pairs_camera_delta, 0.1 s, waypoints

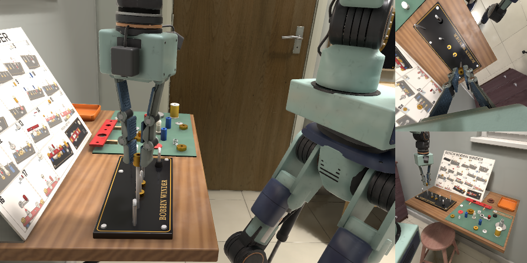R -94 31 520, -7 93 35, 95 17 -25, 15. Base. Camera 1137, 7 -93 -35

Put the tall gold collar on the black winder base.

position x=+0 y=+2 z=+1 rotation rx=+0.1 ry=+0.6 rz=+0.2 grip=-4 | base forward=+0 left=+0 turn_left=+0.0
